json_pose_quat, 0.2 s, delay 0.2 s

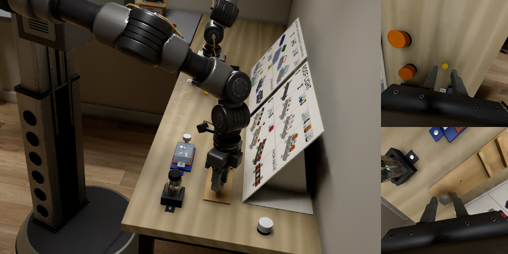R 633 -172 48, 0 0 -100, 11 99 0, 36. L 364 343 47, 1 0 -100, -95 -31 -1, 32. Base. Camera 886 -1008 773, -33 77 -54, 89 44 9
{"right": {"position": [0.633, -0.172, 0.048], "rotation": [0.001, 0.053, 0.999, -0.001], "gripper": 0.036}, "left": {"position": [0.364, 0.343, 0.047], "rotation": [0.004, -0.810, 0.587, -0.002], "gripper": 0.032}, "base": [0.000, 0.000, 0.000]}

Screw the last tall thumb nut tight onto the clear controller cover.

{"right": {"position": [0.633, -0.171, 0.046]}, "left": {"rotation": [0.004, -0.810, 0.586, -0.001]}}
